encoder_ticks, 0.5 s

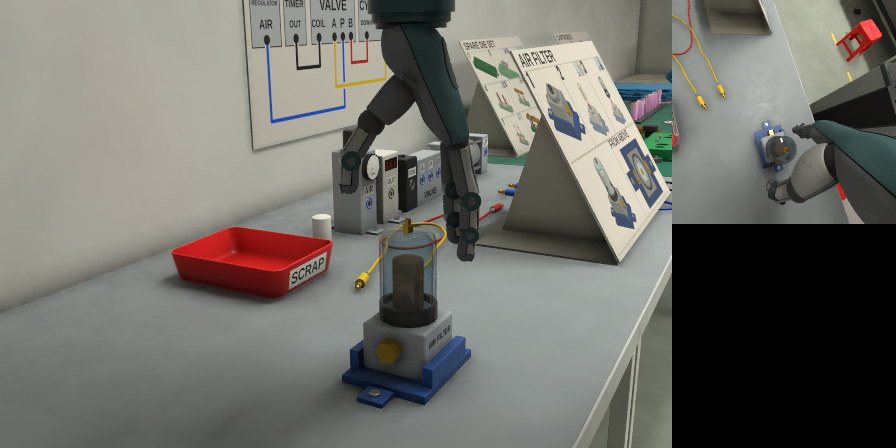R joints -23 68 125 -14 160, 356 124 167, 44 41 -79, -58 -54 -61, 92, tips 16 31 124, 24 133 108, 4 142 112. Torso joints 980. Camera -24 538 297, 69 -68 -27, -71 -70 -3
1785,2824,3476,1887,3868,92,16,31,124,24,133,108,4,142,112,980

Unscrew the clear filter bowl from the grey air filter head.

1781,2911,3398,1883,4001,92,16,31,124,25,135,106,4,142,112,980
